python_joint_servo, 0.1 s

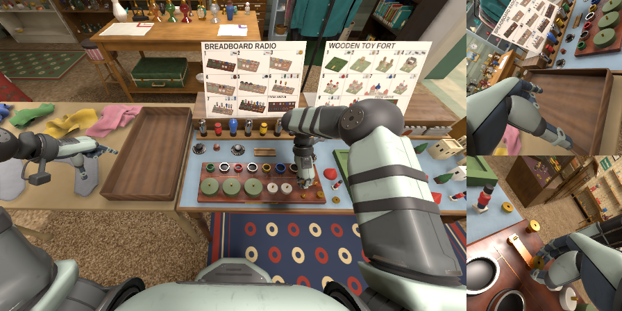R joints 109 6 22 72 66 -65 126, 446 -247 813, 0 -1 -100, -99 -14 0, 17, tips 11 24 104, 20 55 105, 5 53 105, -8 36 47. L joints 150 11 -59 116 -62 -18 -54, 402 387 975, 0 0 -100, -86 50 0, 61, tips 12 11 103, 13 -89 104, 5 -36 62, -9 -34 55. Torso joints 670. Base. Camera 127 2 1396, 59 1 -80, 2 -100 0
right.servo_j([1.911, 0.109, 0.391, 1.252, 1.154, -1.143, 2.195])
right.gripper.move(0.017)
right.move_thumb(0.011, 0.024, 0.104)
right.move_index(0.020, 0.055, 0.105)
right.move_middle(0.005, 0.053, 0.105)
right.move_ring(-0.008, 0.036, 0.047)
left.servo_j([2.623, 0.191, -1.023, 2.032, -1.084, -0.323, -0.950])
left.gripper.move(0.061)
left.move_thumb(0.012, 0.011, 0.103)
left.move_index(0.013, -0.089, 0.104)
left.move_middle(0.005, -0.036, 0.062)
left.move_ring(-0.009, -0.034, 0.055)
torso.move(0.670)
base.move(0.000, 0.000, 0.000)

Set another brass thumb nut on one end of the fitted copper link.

right.servo_j([1.926, 0.086, 0.377, 1.283, 1.139, -1.118, 2.147])
right.gripper.move(0.018)
right.move_thumb(0.012, 0.024, 0.104)
right.move_index(0.020, 0.056, 0.105)
right.move_middle(0.005, 0.054, 0.105)
left.move_index(0.013, -0.090, 0.104)
